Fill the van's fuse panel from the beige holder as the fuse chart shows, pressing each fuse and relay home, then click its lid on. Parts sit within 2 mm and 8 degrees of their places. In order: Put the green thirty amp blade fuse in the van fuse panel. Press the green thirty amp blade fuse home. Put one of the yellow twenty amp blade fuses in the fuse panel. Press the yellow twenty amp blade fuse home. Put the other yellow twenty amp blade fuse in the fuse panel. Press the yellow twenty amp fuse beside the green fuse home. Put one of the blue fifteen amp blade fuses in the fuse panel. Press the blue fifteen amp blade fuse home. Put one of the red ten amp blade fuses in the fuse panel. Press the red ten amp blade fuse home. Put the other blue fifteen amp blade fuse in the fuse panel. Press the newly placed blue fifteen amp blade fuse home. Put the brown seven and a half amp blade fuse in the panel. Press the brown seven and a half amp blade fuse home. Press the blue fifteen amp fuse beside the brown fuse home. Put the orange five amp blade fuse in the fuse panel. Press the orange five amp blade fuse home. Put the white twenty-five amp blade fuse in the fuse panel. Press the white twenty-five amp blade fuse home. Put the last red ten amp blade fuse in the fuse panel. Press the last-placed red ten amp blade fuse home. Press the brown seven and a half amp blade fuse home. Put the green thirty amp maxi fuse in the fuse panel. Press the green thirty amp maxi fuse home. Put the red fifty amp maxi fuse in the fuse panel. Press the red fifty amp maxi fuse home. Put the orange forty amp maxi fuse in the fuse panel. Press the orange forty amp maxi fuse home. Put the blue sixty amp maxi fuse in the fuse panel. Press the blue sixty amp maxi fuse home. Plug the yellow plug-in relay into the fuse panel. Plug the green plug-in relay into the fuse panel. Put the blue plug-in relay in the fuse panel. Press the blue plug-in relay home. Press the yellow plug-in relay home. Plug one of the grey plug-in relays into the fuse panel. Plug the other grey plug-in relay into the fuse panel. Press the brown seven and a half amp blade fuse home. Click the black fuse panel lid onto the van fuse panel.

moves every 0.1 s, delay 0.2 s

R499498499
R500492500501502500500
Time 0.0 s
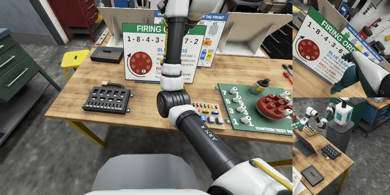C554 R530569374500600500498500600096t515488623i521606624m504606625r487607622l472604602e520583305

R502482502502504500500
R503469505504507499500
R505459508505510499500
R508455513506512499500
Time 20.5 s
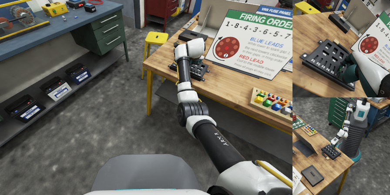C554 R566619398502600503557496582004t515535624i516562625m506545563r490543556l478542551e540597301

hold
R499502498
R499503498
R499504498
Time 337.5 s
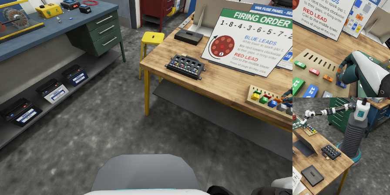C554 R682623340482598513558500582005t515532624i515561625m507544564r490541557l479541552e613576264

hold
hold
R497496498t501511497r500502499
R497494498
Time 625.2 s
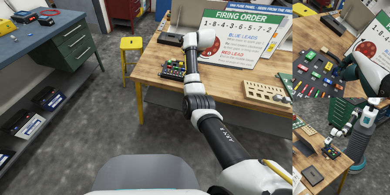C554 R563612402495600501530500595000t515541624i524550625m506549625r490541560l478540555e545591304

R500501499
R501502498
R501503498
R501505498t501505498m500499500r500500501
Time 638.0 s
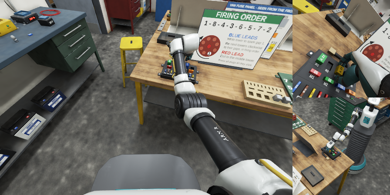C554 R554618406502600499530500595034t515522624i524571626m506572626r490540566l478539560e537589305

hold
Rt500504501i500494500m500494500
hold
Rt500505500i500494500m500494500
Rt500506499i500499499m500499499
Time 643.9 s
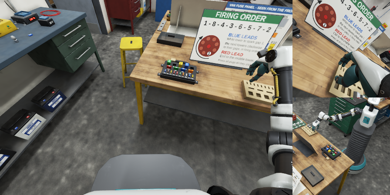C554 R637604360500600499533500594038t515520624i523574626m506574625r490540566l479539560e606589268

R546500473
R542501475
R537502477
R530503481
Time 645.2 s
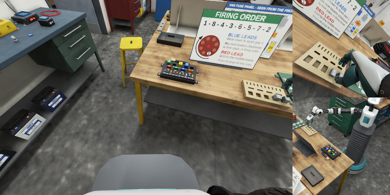C554 R672609340501600500534500594038t515520624i523574626m506574625r490540566l479539560e618573252

R497498498
hold
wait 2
R498505499500500501500
R498512499
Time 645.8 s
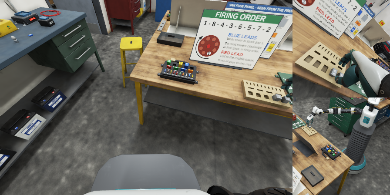C554 R672609340501600500534500594038t515520624i523574626m506574625r490540566l479539560e618573252

R498517499
R499516499
R499515499
R499513498
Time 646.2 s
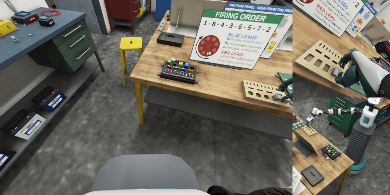C554 R672615340500600500534500594038t515520624i523574626m506574625r490540566l479539560e617576253

R498509498
R498506498
hold
hold
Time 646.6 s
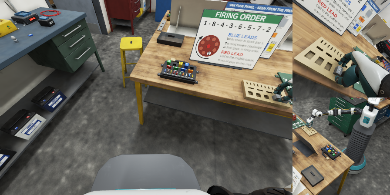C554 R672620340500600500534500594038t515520624i523574626m506574625r490540566l479539560e616578253

hold
Rt500505500i500494500m500495500
hold
Ri500494500m500495500
Rt500504500i500494500m500495500
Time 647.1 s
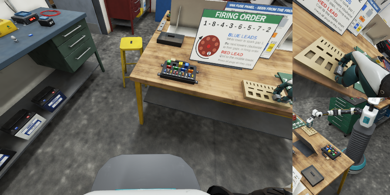C554 R672620340500600500534500594034t515522624i524571626m506571625r490540566l479539560e616578253

Rt500504500i500494500m500495500
Rt500504500i500499499m500495500
Rt500502499i500496498m500499499
Rt500508498i499494498m500497498r500500498l500501498
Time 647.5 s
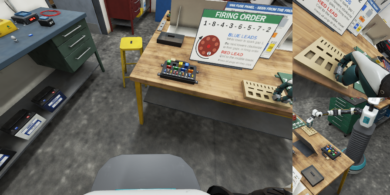C554 R672620340500600500534500594025t515526625i524566626m506566626r490540566l479539560e616578253

Rt501513497i499492499m500495498r500500497l501500497
Rt501513497i499492499l501501497
Ri499492498r500500497l501501497
Rm499494498r500500497
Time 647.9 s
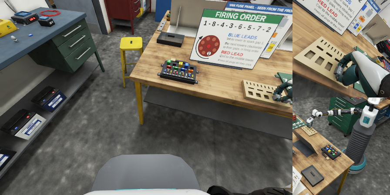C554 R672620340500600500534500594024t515527624i524565626m507566625r490540563l479539557e616578253

Rl500500498
Rr500500497l500500498
hold
Rr500501497l500501498
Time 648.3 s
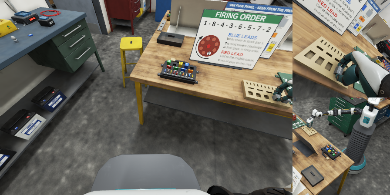C554 R672620340500600500534500594023t515527624i524565626m506566625r490540560l479540554e616578253

R498495498
R498492498
R498489498r499501499l500501499
R498488498
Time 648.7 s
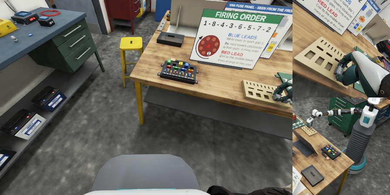C554 R672620340500600500534500594023t515527624i524565626m506566625r490541557l479541552e616578253

R498486499
R499485499m500495498r500501499l500500499
R499481499
R496478499
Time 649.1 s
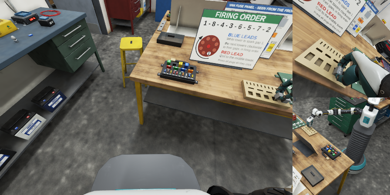C554 R672615341500600500534500594023t515527624i524565626m506565625r490542557l478542551e617576253

R486477505
R474481513
R462486521
R454490525499499500500
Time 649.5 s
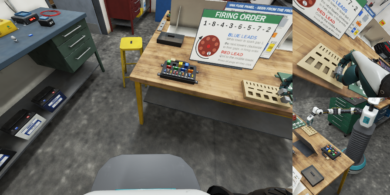C554 R669608342500600500534500594023t515527624i524565626m506565625r490543556l478542551e618574253

R450493528
R449495529
R450496528
R449496528501499500500
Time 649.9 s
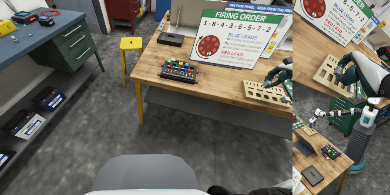C554 R649605354500600499534501594023t515527624i524565626m506565625r490543556l478542551e611583262

R450496528
R449496529500499500500
R450496529
R450497528500499500500
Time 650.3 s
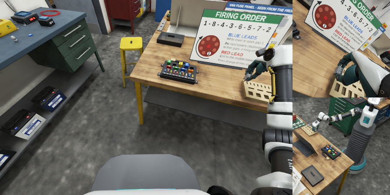C554 R629604366500600500533500594023t515527624i524565626m506565625r490543556l478542551e598592276

R450497528500498500500
R451496528
R450496529
R450497528500499500500
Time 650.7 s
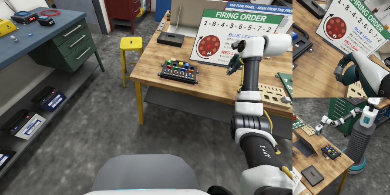C554 R610603378500600500531500595023t515527624i524565626m506565625r490543556l478542551e581595290

R449497528
R451497528
R454498526
R459499523
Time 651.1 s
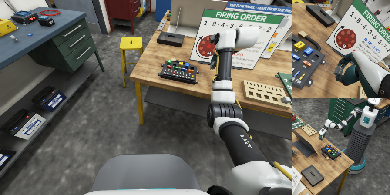C554 R590603389500600499530501595023t515527624i524565626m506565625r490543556l478542551e563593300

R465500519
R471502516
R480504510
R487506506
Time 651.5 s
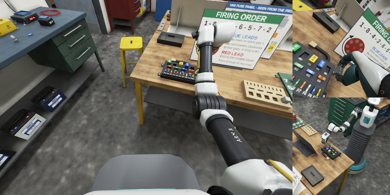C554 R576604398500600499530501595023t515527624i524565626m506565625r490543556l478542551e552589305

R494503502
hold
hold
hold
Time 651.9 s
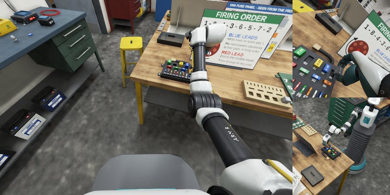C554 R572606400500600500530501595023t515527624i524565626m506565625r490543556l478542551e549589305

hold
R500498499
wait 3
R500504499499499502500
R501511500498499504500
R502516500
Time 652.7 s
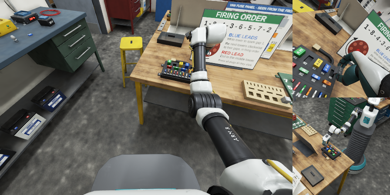C554 R573606400500600499530501595023t515527624i524565626m506565625r490543556l478542551e549589305

R500516500
R499515499
R498511499
R499508498
